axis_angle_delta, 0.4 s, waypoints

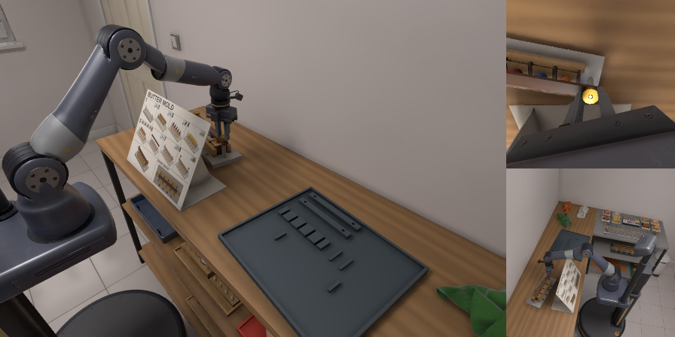R 642 33 119, 0 0 -100, 28 -96 0, 27. Base. Camera 70 -781 649, 55 61 -57, 74 -67 0

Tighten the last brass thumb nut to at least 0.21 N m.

position: 0.0 0.0 0.2; rotation: -0.02 -0.03 1.00 11.5; gripper: 4.2
base: 0.0 0.0 0.0
